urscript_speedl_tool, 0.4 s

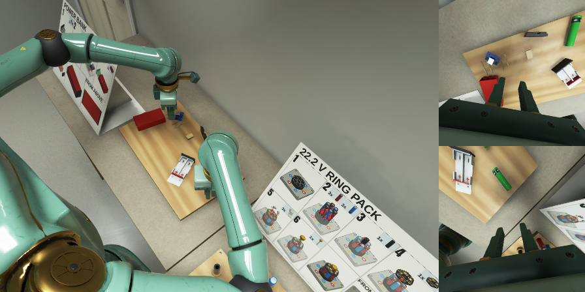R 17 739 347, 0 100 0, 100 0 5, 33. L -134 768 658, -1 100 -1, 9 -1 -100, 29. Base. Camera 878, 3 83 56, 100 -3 0

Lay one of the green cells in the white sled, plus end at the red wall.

speedl(in_tool([0.194, -0.015, 0.137, -0.01, 0.00, -0.90]), a=5) # right
rq_move(179) # right
speedl(in_tool([0.023, -0.136, 0.101, 0.02, -0.01, 0.62]), a=5) # left
rq_move(188) # left
set_base([0.000, 0.000, 0.000])
